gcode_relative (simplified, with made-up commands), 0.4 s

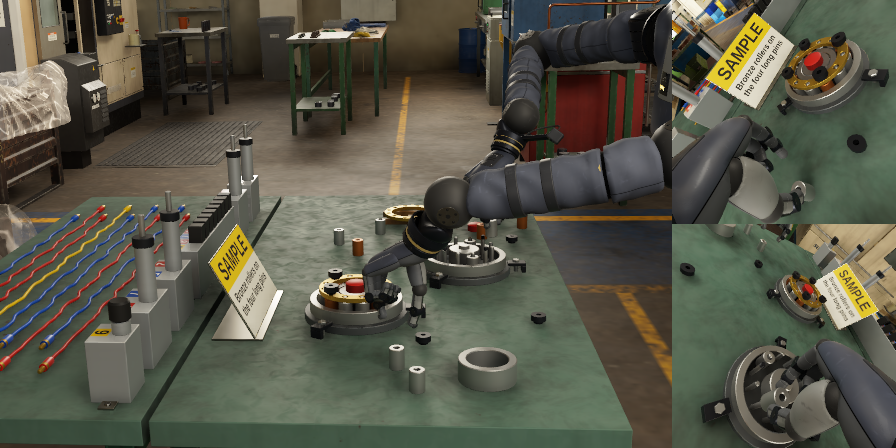R 416 -140 953, 0 0 -100, 78 62 0, 9, tips 16 29 124, 17 61 126, 7 45 63, -10 43 56, -22 42 51. L 643 301 931, 0 -1 -100, -76 66 0, 26, tips 15 -18 124, 15 -75 126, 7 -43 74, -10 -40 66, -21 -39 60. Base. Camera 753 1590 1435, -2 -96 -27, -100 2 -3

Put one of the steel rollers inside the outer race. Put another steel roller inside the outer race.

T1 G91 G1 X0.0 Y0.0 Z0.0 A0.0 B0.0 C0.0 S0.0
T2 G91 G1 X3.5 Y15.1 Z-22.8 A0.0 B-0.3 C0.8 S25.5
